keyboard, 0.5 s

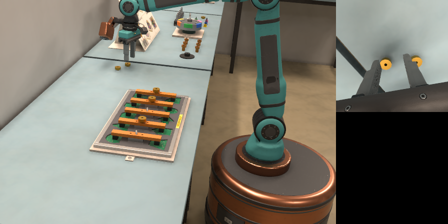R -136 590 1725, 0 100 -1, -46 0 -89, 40. Camera 647, 3 44 90, 100 -6 0

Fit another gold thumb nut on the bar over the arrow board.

> a5 f10 w11 q3
